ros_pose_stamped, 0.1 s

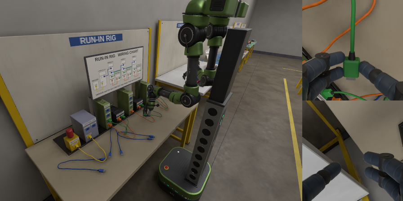R 345 -449 244, 41 8 -91, 41 88 26, 30, tips 0 -24 146, 12 23 146, -12 23 147. L 373 234 97, 35 7 -94, -78 58 -25, 17, tips 0 16 145, 12 -18 146, -12 -18 146. Base. Camera -266 1067 843, 50 -71 -50, -80 -60 5
right_pose: {position: {x: 0.3450, y: -0.4492, z: 0.2438}, orientation: {x: 0.233, y: 0.949, z: 0.089, w: 0.195}}
right_gripper: {position: 0.0298}
right_thumb: {thumb_x: 0.0000, thumb_y: -0.0240, thumb_z: 0.1457}
right_index: {index_x: 0.0115, index_y: 0.0228, index_z: 0.1464}
right_middle: {middle_x: -0.0115, middle_y: 0.0230, middle_z: 0.1470}
left_pose: {position: {x: 0.3733, y: 0.2340, z: 0.0975}, orientation: {x: -0.457, y: 0.871, z: -0.052, w: 0.171}}
left_gripper: {position: 0.0168}
left_thumb: {thumb_x: 0.0000, thumb_y: 0.0158, thumb_z: 0.1452}
left_index: {index_x: 0.0115, index_y: -0.0184, index_z: 0.1461}
left_middle: {middle_x: -0.0115, middle_y: -0.0179, middle_z: 0.1462}
base: {forward: 0.0000, left: 0.0000, turn_left: 0.000}

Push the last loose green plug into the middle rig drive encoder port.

right_pose: {position: {x: 0.3451, y: -0.4492, z: 0.2438}, orientation: {x: 0.233, y: 0.949, z: 0.089, w: 0.194}}
right_gripper: {position: 0.0299}
right_thumb: {thumb_x: 0.0000, thumb_y: -0.0235, thumb_z: 0.1456}
right_index: {index_x: 0.0115, index_y: 0.0223, index_z: 0.1463}
right_middle: {middle_x: -0.0115, middle_y: 0.0224, middle_z: 0.1470}
left_pose: {position: {x: 0.4070, y: 0.2315, z: 0.1131}, orientation: {x: -0.264, y: 0.948, z: -0.031, w: 0.175}}
left_gripper: {position: 0.0018}
left_thumb: {thumb_x: 0.0000, thumb_y: 0.0048, thumb_z: 0.1415}
left_index: {index_x: 0.0115, index_y: -0.0086, index_z: 0.1431}
left_middle: {middle_x: -0.0115, middle_y: -0.0082, middle_z: 0.1432}
base: {forward: -0.0001, left: 0.0000, turn_left: 0.000}
